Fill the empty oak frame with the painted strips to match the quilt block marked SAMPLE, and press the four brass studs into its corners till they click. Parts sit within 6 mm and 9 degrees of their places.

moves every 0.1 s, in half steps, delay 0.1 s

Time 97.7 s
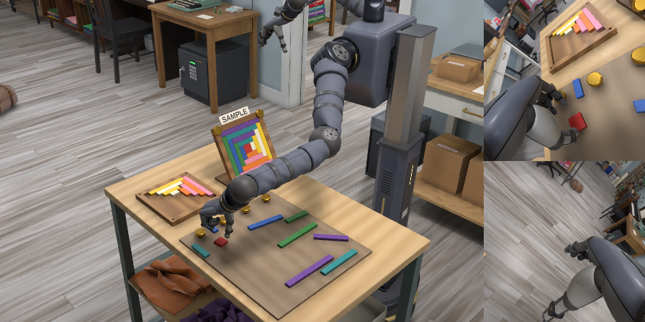C530 R531664744500600500424500565096t515488623i521606624m504606625r487607622l472604602e595618795 L482737547499600500576501436027t515483624i515424626m506456574r490460566l479461559e558682577

L500510498
L500500500
hold
L502500500
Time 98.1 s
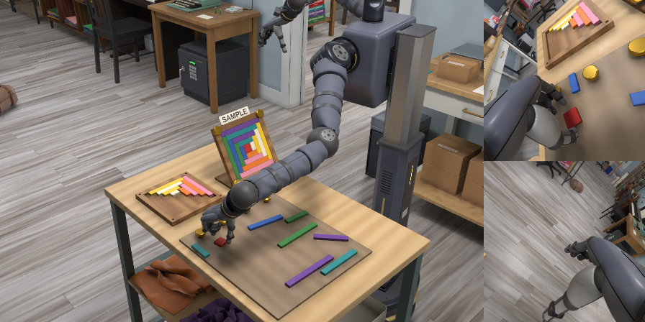C530 R531664744500600500424500566096t515488623i521606624m504606625r487607622l472604602e595618795 L482740546500600500576500435027t515483624i515424626m506456574r490460566l479461559e557682578

hold
L500500500500498500500
L498498500
hold
hold
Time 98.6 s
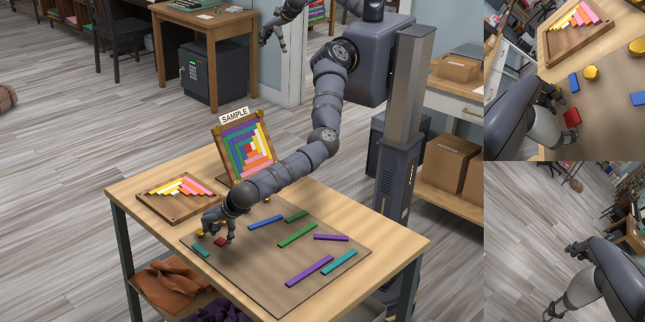C530 R530664744500600500424500565096t515488623i521606624m504606625r487607622l472604602e595618795 L482740546500600500577500436027t515483624i515424626m506456574r490460566l479461559e557682578

L500500500
hold
L500506500t500495500i500506500
L500518500
L500522500i500506500
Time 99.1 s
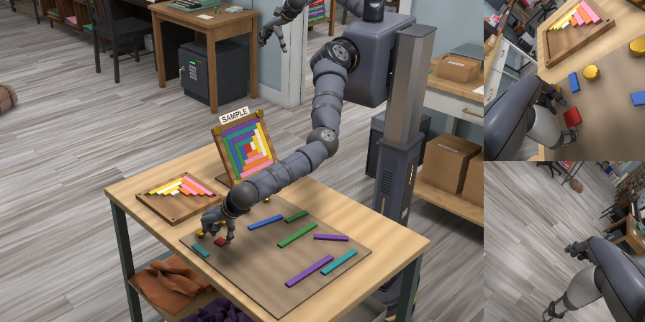C530 R531664744500600500424500565096t515488623i521606624m504606625r487607622l472604602e595618795 L482741546500600500577500436023t515480624i515427626m506456574r490460566l479461559e557683578

L500516502t500496500i500504500
L502508500
Lt500499500i500503499
Lt500495499i500507498m500500498r500500498l500500499
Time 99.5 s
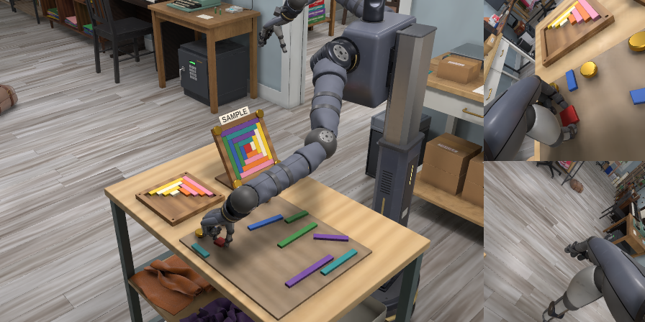C530 R531664744500600500424500566096t515488623i521606624m504606625r487607622l472604602e595618795 L482743546499600500577501436017t515476624i515431626m506456574r490460566l479461559e556684579

Lm500500497r500500497l501500497
L500504500m500500497
Lm500500497r500500497l501500497
L500490502m500500497r500500497
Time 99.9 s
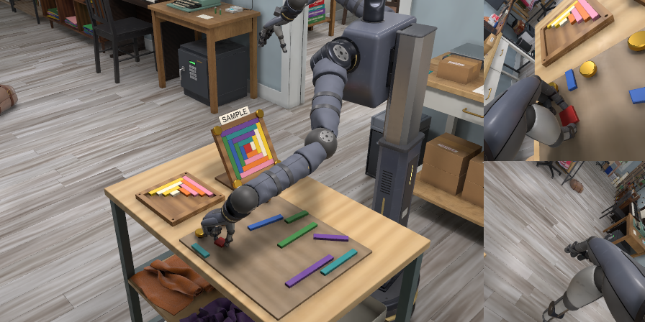C530 R531664744500600500424500565096t515488623i521606624m504606625r487607622l472604602e595618795 L482743546500600500577500436015t515475624i515434625m507456571r490460563l479461557e556684579

L496458508m500500497l500499498
L483440530502502502500
L463452567504506504500m500500498r499499499l500499499
L446472595504508504500
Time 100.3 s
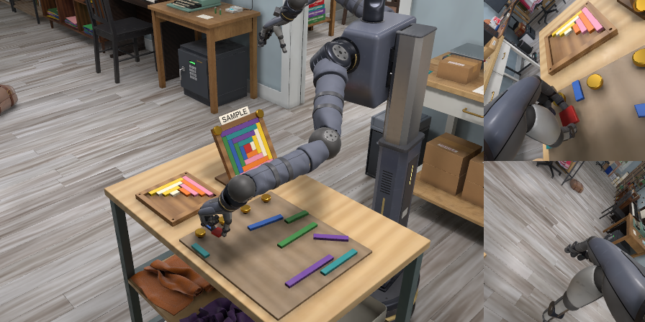C530 R531664744500600500424500565096t515488623i521606624m504606625r487607622l472604602e595618795 L479735551499600501576501435015t515475624i515434625m507456567r490460560l479460554e559682578

L438488607504508504500
L438496609506508506500e484518512
L440496607506506506500e480514512
L440494607506506506500e470512515
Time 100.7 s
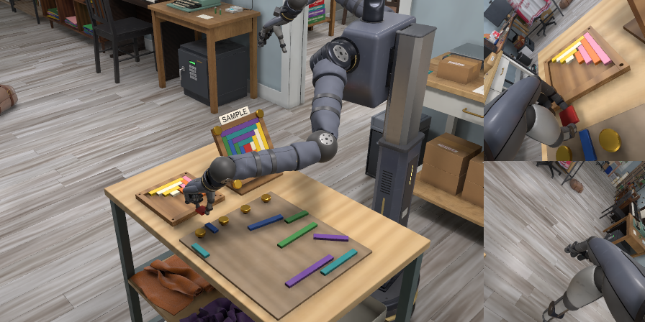C530 R530664744500600500424500566096t515488623i521606624m504606625r487607622l472604602e595618795 L466733574496600504572506431015t515475624i515434625m507456566r490459560l479460554e557686580

L438494609506508506500e462512517
L438500607506508506500e456510519
L438508601506506506500
L450522581504506504500
